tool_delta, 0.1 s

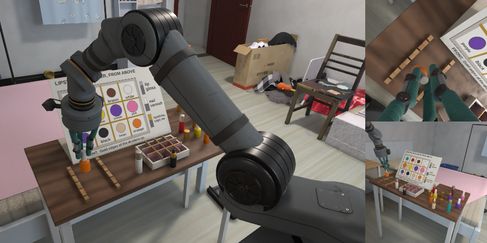R -274 495 670, -18 95 25, -57 -31 76, 19. Base. Camera 1375, 3 48 87, 100 -6 0

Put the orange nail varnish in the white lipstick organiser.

R500500500500500500493 B500492500
